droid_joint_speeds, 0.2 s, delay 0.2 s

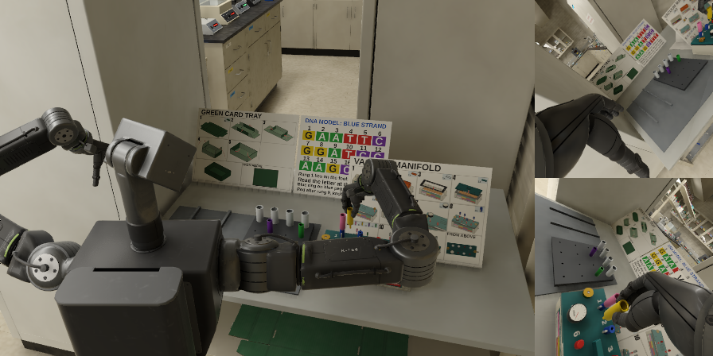R joints 68 94 -62 103 104 -60 -17, 454 -444 1007, 0 2 -100, 91 42 1, 11, tips 13 28 104, 20 53 106, 5 50 105, -8 34 52, -16 31 48. L joints 145 68 -107 126 106 -75 35, 399 205 1174, 0 0 -100, -91 42 0, 81, tips 13 10 103, 18 -89 104, 3 -90 105, -11 -90 102, -24 -88 86. Torso joints 682. Base. Camera -674 -291 1780, 86 6 -50, 5 -100 -4

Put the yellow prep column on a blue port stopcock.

[-0.01, 0.00, 0.00, -0.02, -0.01, 0.01, 0.00, 1.00, 0.000, 0.000, 0.000, 0.000, 0.000, 0.000, 0.000, 0.000, 0.000, 0.000, 0.000, 0.000, 0.000, 0.000, 0.000, 0.00, 0.00, 0.00, 0.00, 0.00, 0.00, 0.00, 0.00, 0.000, 0.000, 0.000, 0.000, 0.000, 0.000, 0.000, 0.000, 0.000, 0.000, 0.000, 0.000, 0.000, 0.000, 0.000, 0.000, 0.000, 0.000, 0.00]
